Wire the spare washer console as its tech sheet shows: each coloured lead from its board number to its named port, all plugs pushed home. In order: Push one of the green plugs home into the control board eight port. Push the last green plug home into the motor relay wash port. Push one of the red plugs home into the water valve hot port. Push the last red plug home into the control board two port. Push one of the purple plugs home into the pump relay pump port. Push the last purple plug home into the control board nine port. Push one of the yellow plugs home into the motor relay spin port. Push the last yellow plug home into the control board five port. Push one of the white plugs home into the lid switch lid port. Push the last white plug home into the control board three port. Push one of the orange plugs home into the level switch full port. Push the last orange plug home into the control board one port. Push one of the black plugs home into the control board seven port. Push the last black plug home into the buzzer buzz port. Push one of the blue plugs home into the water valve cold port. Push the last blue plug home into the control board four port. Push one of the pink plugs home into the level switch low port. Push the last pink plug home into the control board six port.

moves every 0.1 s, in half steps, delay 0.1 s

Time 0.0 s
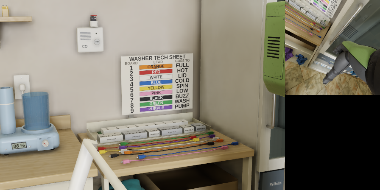C511 R647594598500600500479500598096t515488623i521606624m504606625r487607622e691483573

hold
Rm500498500
Ri498500500m500481499r500489501
Ri496500500m500456485r500458494
Ri495500500m502444462r502436467
Rm502458456r503448447
Ri498500500m502481468r502477457
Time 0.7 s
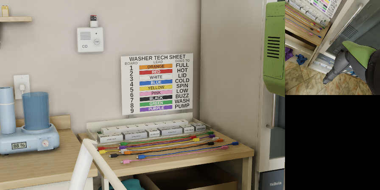C511 R647594598500600500479500598073t515488623i516605624m505548592r489543592e691483573

Rr501496478
Rm500499494r500499493
Rt500501500i500499500m500500495r500500495
R504498499501502503500t500509501i499491501r500501496
R511494498504506508500t500513501i500488501
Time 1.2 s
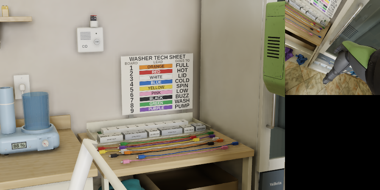C511 R647594598499600500480500598067t515490624i515602625m506543575r490540567e692484573

R518490496505510516500t500515501i500485501
R523490493509514522500t500513500i500486500
R521492494512516527500t500513500i500487500
R515496494514516528500t500514500i500488500
R509502499514516526500t500513500i500488500
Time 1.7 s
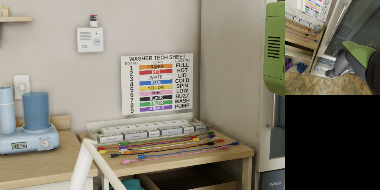C511 R651592597481598510493489599034t515512624i515580625m506543574r490540566e716502548

R504506501517518525500t500510500i500488500
R499508502517520525500t500509500i500489500
R492512504515520524500t500508500i500495500
R487516506516522522500t500502500i500496500
R481520513514522522500t500503500
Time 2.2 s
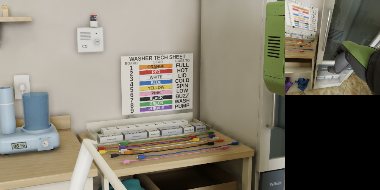C511 R650594599464589528513475596015t515525624i516567625m506543574r490540566e721540517

R477518513513520519500t500505499i500493499
R477514513508516513500t501519495i502481494m500500498r500500497
R482510509505510510500t500506499i500494499m500501500r500500499
Rt500496501i499506501m500500501r500500501
Rr500500502
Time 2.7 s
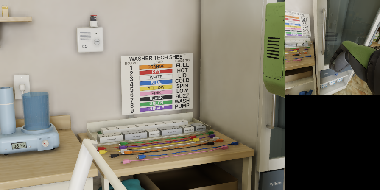C511 R645597602458583538527472592001t515534623i516558624m506544574r490540565e707565504

hold
hold
B500500503
B500500511
B500500522
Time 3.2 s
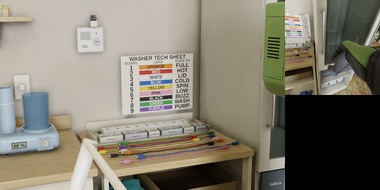C511 R644597602458582537526472592011t515528624i515565625m506543575r490540566e707565505

B500500534
R497500501 B500500544
B500500554
B500500562
B500500569
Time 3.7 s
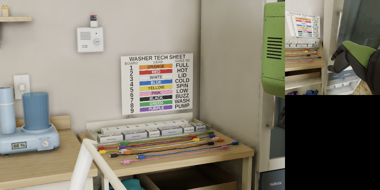C511 R624597607452582530511471595011t515528624i515565625m506543575r490540566e702565522

R498500499 B500500575
B500500579
B500500582
B500500584
B500500585
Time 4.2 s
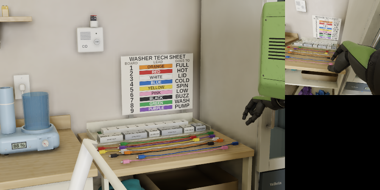C511 R589597608446582515484471594011t515528624i515565625m506543575r490540566e688565548

B500500583
B500500579
B500500574
B500500568
B500500561
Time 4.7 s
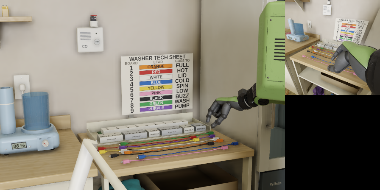C511 R555597600443583500458472586011t515528624i515565625m506543575r490540566e667565569

B500500552
B500500541
B500500531
B500500520
R501500502 B501500509
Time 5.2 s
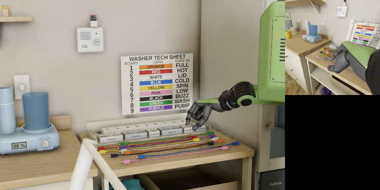C511 R540597592444583492447472580011t515528624i515565625m506543575r490540566e655565578

B507500502
B520500499
R498500501 B536500499
B549500500
B557500500
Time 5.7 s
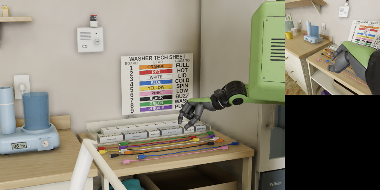C511 R529597598444582492447471580011t515528624i515565625m506543575r490540566e643565584

B561500500
B560500500
B553500500
B542500500
B528500500
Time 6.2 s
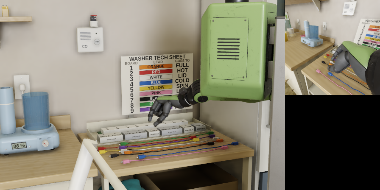C511 R503597611444583492446472580011t515528624i515565625m506543575r490540566e618564597

hold
B502500496
B498500490
B500500489
hold
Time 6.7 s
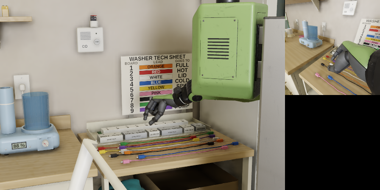C511 R503597613444582493448472581011t515528624i515565625m506543575r490540566e617564598

hold
hold
hold
hold
hold
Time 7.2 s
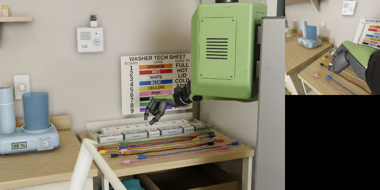C511 R503597614444582493448472581011t515528624i515565625m506543575r490540566e617564598

hold
hold
R500508500e500508500
R500524500e500524500
R500540500e499540498
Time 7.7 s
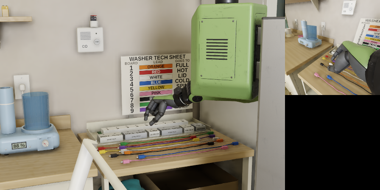C511 R503599614444583493448472581011t515528624i515565625m506543575r490540566e617567597

R500552500e499552492
R500554500e500554489
R499546498e500548496
R499542498e500544500
R500542500e501542502
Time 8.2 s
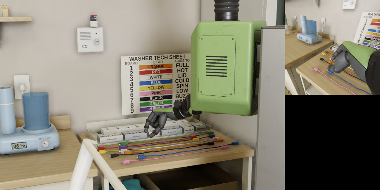C511 R502612614444582493448471581011t515528624i515565625m506543575r490540566e617580596

R500544500e501542502
R500538500e501538508
R500528500e502528514
R500512500
hold
